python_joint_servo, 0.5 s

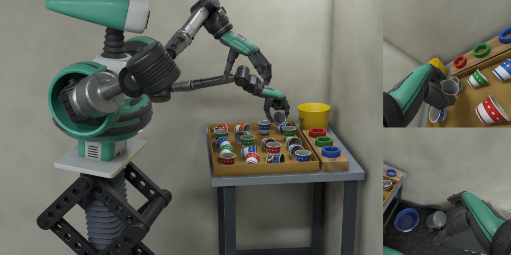R joints 121 28 -77 110 -98 100 -101, 431 -6 387, 0 0 -100, 100 0 0, 96, tips 15 -12 123, 21 106 124, 4 106 125, -13 107 122, -28 104 102. L joints -20 55 32 113 33 -63 37, 447 543 105, 15 12 -98, -85 -50 -19, 26, tips 15 -18 124, 15 -74 125, 6 -44 66, -10 -41 59, -22 -40 54. Torso joints 251. Base. Camera 719 -1469 748, -28 91 -32, 96 28 -4
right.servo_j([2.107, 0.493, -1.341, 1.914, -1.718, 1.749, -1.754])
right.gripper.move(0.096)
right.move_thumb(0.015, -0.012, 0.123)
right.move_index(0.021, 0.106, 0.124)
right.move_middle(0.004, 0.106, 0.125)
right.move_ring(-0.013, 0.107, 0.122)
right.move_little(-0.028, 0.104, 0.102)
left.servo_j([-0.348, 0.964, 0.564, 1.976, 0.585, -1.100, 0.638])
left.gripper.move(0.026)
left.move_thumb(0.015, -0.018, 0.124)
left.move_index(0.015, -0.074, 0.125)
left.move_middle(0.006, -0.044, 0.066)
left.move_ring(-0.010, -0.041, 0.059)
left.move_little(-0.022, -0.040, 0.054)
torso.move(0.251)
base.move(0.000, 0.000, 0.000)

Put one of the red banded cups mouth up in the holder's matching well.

right.servo_j([2.105, 0.494, -1.343, 1.915, -1.720, 1.747, -1.754])
left.servo_j([-0.089, 1.000, 0.446, 1.724, 0.839, -0.980, 0.721])
left.gripper.move(0.010)
left.move_thumb(0.015, -0.023, 0.124)
left.move_index(0.015, -0.069, 0.125)
left.move_little(-0.021, -0.040, 0.054)
torso.move(0.252)
